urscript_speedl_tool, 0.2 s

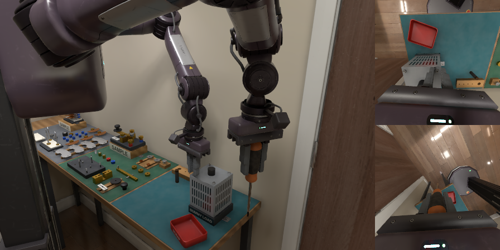R 144 314 548, 0 100 0, -94 0 -34, 29. L 14 475 815, 0 100 0, -66 0 75, 17. Base. Camera 647, 0 36 93, 100 1 0

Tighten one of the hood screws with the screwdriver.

speedl(in_tool([0.002, 0.000, 0.000, 0.00, 0.00, 0.00]), a=5) # right
rq_move(254) # right
speedl(in_tool([-0.007, 0.048, -0.062, 0.00, 0.00, -1.02]), a=5) # left
rq_move(154) # left
set_base([0.000, 0.000, 0.00])
